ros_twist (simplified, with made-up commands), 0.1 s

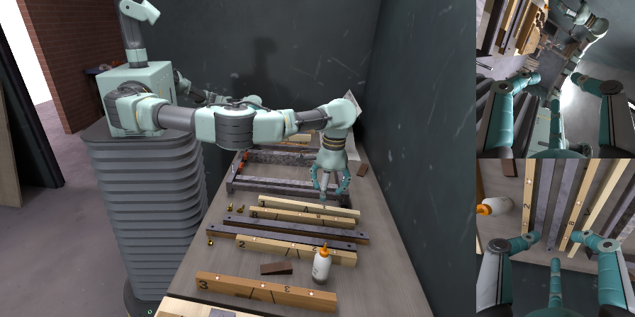R 631 -291 189, 0 0 -100, 47 88 0, 55, tips 0 -36 146, 31 18 147, -31 18 146. L 430 108 270, -1 -100 1, 87 0 50, 56, tips 0 36 147, 31 -18 147, -31 -18 147. Base. Camera 391 -949 663, -3 88 -48, 100 2 -3

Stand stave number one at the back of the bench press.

right_twist: {linear: {x: -0.035, y: 0.233, z: -0.043}, angular: {x: -0.01, y: 0.00, z: 0.27}}
right_gripper: {position: 0.050}
right_thumb: {thumb_x: 0.000, thumb_y: 0.043, thumb_z: 0.000}
right_index: {index_x: -0.035, index_y: -0.023, index_z: 0.001}
right_middle: {middle_x: 0.031, middle_y: -0.021, middle_z: 0.001}
left_twist: {linear: {x: -0.001, y: -0.008, z: 0.001}, angular: {x: 0.00, y: 0.00, z: 0.00}}
left_gripper: {position: 0.056}
left_thumb: {thumb_x: 0.000, thumb_y: 0.000, thumb_z: 0.000}
left_index: {index_x: 0.000, index_y: 0.000, index_z: 0.000}
left_middle: {middle_x: 0.000, middle_y: 0.000, middle_z: 0.000}
cmd_vel: {linear: {x: 0.000, y: 0.000}, angular: {z: 0.00}}
